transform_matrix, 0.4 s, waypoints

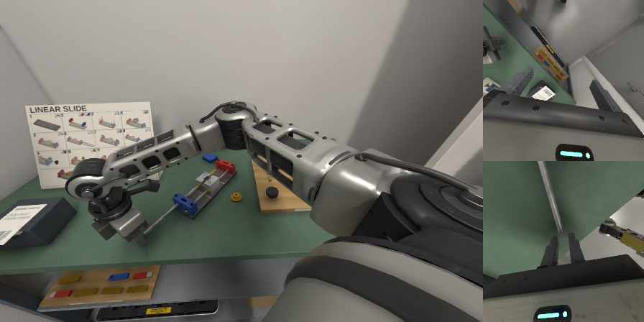R 448 -11 33, -1 0 -100, -96 -29 0, 20. L 420 262 301, 0 0 -100, 0 100 0, 110. Base. Head -43 36. Camera 104 -60 441, 59 -55 -59, -68 -73 0
right matrix: 0.285 -0.958 -0.005 0.448 -0.958 -0.285 0.002 -0.011 -0.003 0.004 -1.000 0.033; gripper: 0.020
left matrix: -1.000 -0.001 0.000 0.420 -0.001 1.000 0.000 0.262 0.000 0.000 -1.000 0.301; gripper: 0.110
base: 0.000 0.000 0.000
head: -0.749 0.628

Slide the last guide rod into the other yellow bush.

right matrix: 0.292 -0.956 0.002 0.448 -0.956 -0.292 -0.005 -0.011 0.005 0.000 -1.000 0.033; gripper: 0.001
left matrix: -1.000 -0.001 0.000 0.421 -0.001 1.000 0.000 0.262 0.000 0.000 -1.000 0.301
